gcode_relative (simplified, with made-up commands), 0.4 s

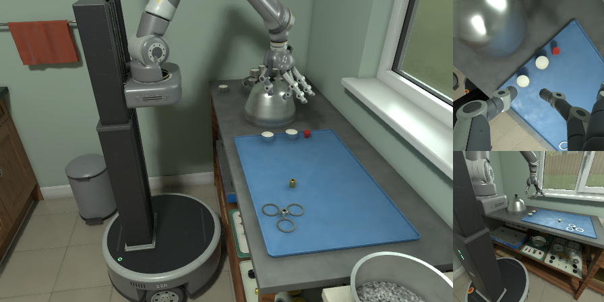R 536 -79 998, 7 7 -99, 70 -71 0, 41, tips 0 -33 176, 30 125 157, 0 31 178, -30 124 157. Base. Camera 178 -1257 1508, 11 84 -54, 99 -14 -2

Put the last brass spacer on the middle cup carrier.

G91 G1 X-5.7 Y-91.3 Z-29.6 A1.1 B-1.0 C3.0 S40.6
